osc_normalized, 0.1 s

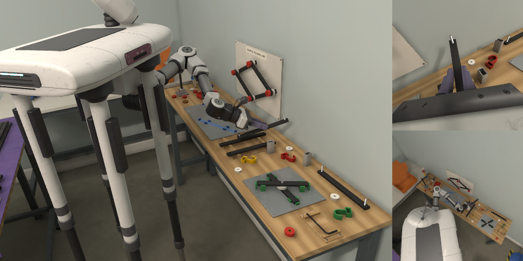R 415 -483 96, 33 -83 -44, -93 -37 1, 19. Base. Camera -767 -731 723, 80 38 -47, 39 -92 -9

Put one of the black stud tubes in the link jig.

[0.005, -0.004, 0.027, -0.064, -0.011, -0.090, 1.00, 0.000, 0.000, 0.000]
